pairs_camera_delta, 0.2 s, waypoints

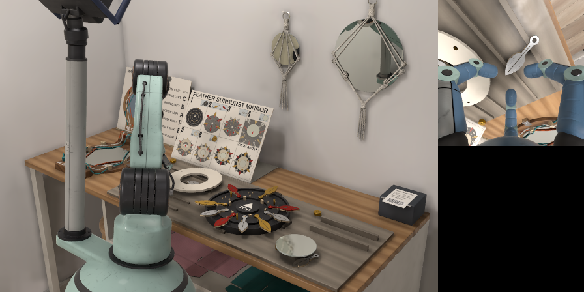R -236 112 2023, 3 93 37, -96 -8 27, 42, tips 0 -29 133, 25 14 133, -25 14 132. Base. Camera 950, -2 -92 -38

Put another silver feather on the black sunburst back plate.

position x=-10 y=+20 z=+14 rotation rx=+0.2 ry=-0.3 rz=+0.2 grip=+1 thumb thumb_x=+0 thumb_y=+0 thumb_z=+0 index index_x=+0 index_y=+0 index_z=+0 middle middle_x=+0 middle_y=+0 middle_z=+0 | base forward=+0 left=+0 turn_left=+0.0
